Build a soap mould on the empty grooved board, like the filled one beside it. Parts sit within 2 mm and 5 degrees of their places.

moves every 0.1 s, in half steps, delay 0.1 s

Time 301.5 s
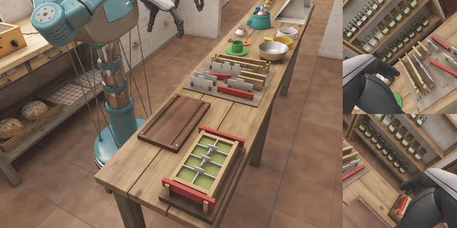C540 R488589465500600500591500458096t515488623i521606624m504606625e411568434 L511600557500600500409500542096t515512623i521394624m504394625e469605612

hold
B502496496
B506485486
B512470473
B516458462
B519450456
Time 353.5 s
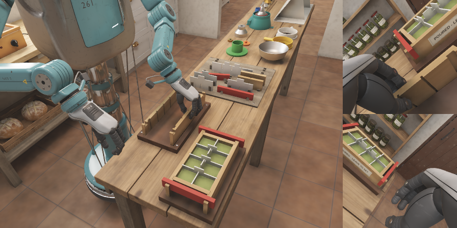C540 R451626369500600500587500451022t515528625i524566626m507565625e360580401 L505657436503600496411504546007t515465624i525443626m506442625e483596522

L502500500
L504502499
Lt503490497i498506498m500506497
L500502500
hold
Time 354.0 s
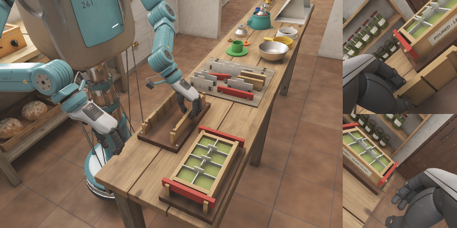C540 R451626369500600500587500451022t515528625i524566626m507565625e360580401 L506657436503600496411504546007t515465624i525443626m506442625e483596522

L498502500
L498502500
L498504500
L500504500
hold
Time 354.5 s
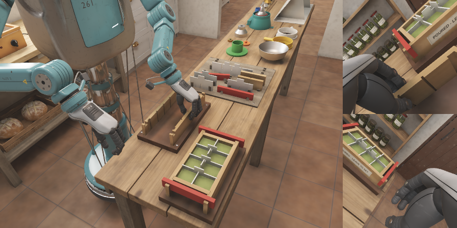C540 R451626369500600500587500451022t515528625i524566626m507565625e360580401 L505658436503600496411504546007t515465624i524443626m507443625e482597522

hold
L500500500t503492498i499505499m499504498
Lt501497499i500502499m500501499
Lt500501500i500499500m500499500
Lt500501500i500498500m500499500
Lt500502500i500498500m500498500
Lt500502500i500498500m500497500
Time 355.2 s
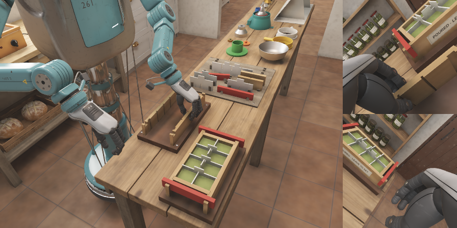C540 R451626369500600500587500451022t515528625i524566626m507565625e360580401 L505658436503600496411504546011t515467625i525442626m507441625e482597521

Lt500505500i500493500m500494500
hold
Li499495500
hold
L500498500
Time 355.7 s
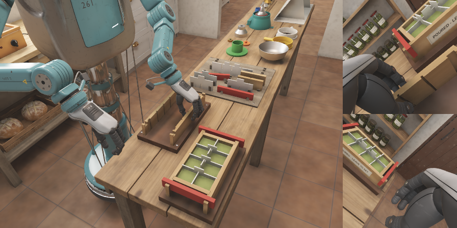C540 R451626369500600500587500451022t515528625i524566626m507565625e360580401 L505658436503600496411504546022t515472625i524435626m507435625e482597521

L500488500
L500472500
L500454500e520490505
L500438500e524486505
L500428500e523486503
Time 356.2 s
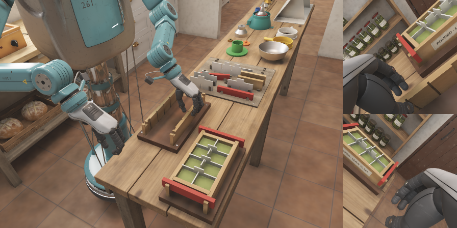C540 R451626369500600500587500451022t515528625i524566626m507565625e360580401 L505651436503600496411504546022t515472625i524435626m507435625e485596522

L500424500e520484499
L500434500e518486498
L500450500
L500474500
L502490500
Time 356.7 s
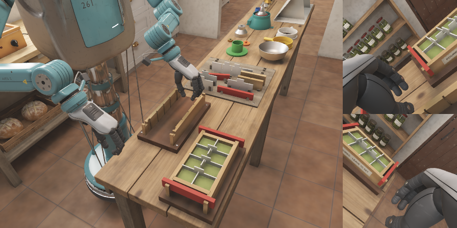C540 R451626369500600500587500451022t515528625i524566626m507565625e360580401 L505634436503600496411504546022t515472625i524435626m507435625e490592523

hold
hold
B500502496
B499507485
B498515470
B497522455
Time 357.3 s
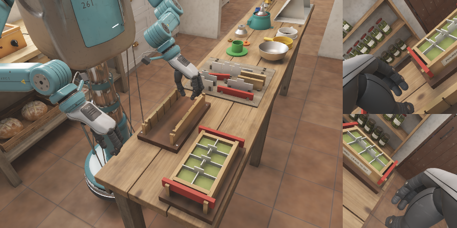C540 R449626369500600500586500449022t515528625i524566626m507565625e358580403 L504634435503600497412504547022t515472625i524435626m507435625e491592522

B497527444
B497531436
B497534432
B497533432
B497531436
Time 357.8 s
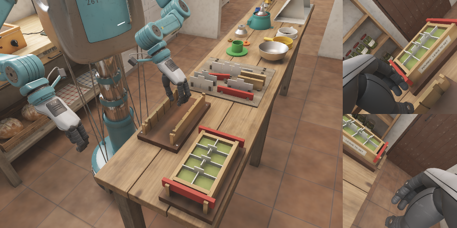C540 R424626375500600500573500432022t515528625i524566626m507565625e343580428 L493634427502600496424504565022t515472625i524435626m507435625e498592515

B497527444
B497521456
B498514470
B499507486
hold
